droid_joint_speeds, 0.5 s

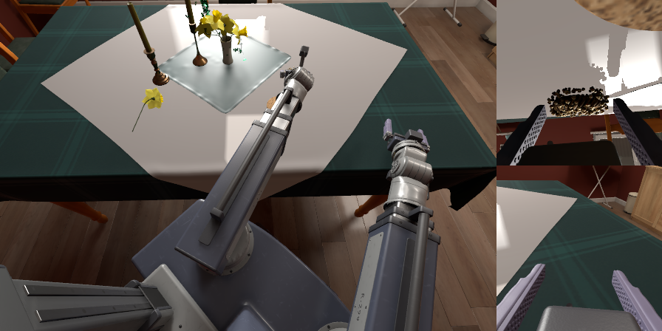R joints -16 7 2 0 -20 1, 657 9 831, 90 26 -34, 28 -96 0, 80. L joints 17 34 59 -29 -37 -145, 682 439 788, 68 52 -52, -61 79 0, 80. Torso joints 424. Camera 9 47 1358, 37 35 -86, 69 -72 0

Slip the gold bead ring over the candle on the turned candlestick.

[0.00, 0.000, 0.000, 0.00, 0.00, 0.00, 0.00, 0.01, 0.009, 0.009, 0.08, -0.05, -0.07, 0.00, 0.000]
